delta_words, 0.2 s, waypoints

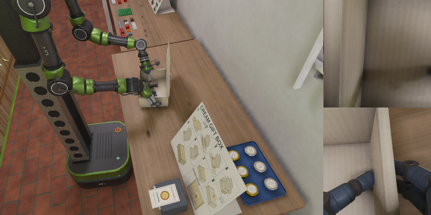R -62 1022 964, 56 83 -5, 2 -8 -100, 9, tips 0 -9 140, 12 17 144, -12 16 143. L -104 1033 1178, 23 97 5, 2 4 -100, 126, tips 0 75 146, 12 -74 147, -12 -74 147. Base. Camera 1052, -3 74 67, 100 4 0

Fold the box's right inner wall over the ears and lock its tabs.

R left 1 up 3 near 1 tipaway 9 tipleft 1 close 9t500515493i500490497m500493498 L left 1 down 4 away 1 tipaway 1 close 9t500491503i500501500m500501499 B500500500
